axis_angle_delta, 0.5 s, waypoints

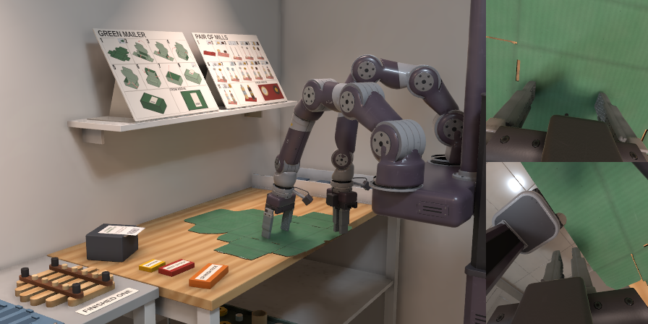R 341 -53 35, 0 0 -100, 92 -38 0, 17. L 527 34 17, 19 0 -98, -1 -100 0, 94. Base. Camera -542 1563 574, 61 -77 -18, -79 -62 0

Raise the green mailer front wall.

right position: 0.0 0.0 -1.8; rotation: 0.02 -0.02 1.00 20.5; gripper: 0.0
left position: -0.3 0.2 -1.4; rotation: -0.60 0.76 -0.24 0.5
base: 0.0 0.0 0.0
